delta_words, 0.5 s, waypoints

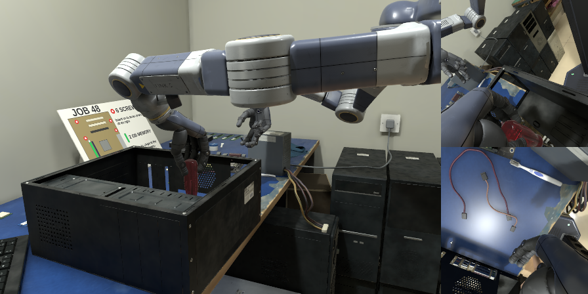R 66 219 1077, -53 37 -76, 29 92 25, 54, tips 15 12 125, 24 79 125, 6 83 125, -10 40 66, -21 39 59. L -70 228 743, 1 100 2, -78 2 -63, 22, tips 15 -31 124, 21 -66 125, 3 -68 125, -12 -59 120, -28 -65 109. Base. Camera 411, 0 24 97, 100 2 0

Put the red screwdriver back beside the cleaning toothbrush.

R left 6 up 21 near 27 tipaway 20 ccw 14 tipleft 13 close 9t500504500i500497500m500494500r500500500l500500500 L right 1 up 44 away 2 ccw 5 close 17t500465483i499517495m502518492r500503499l500499500 B500500500
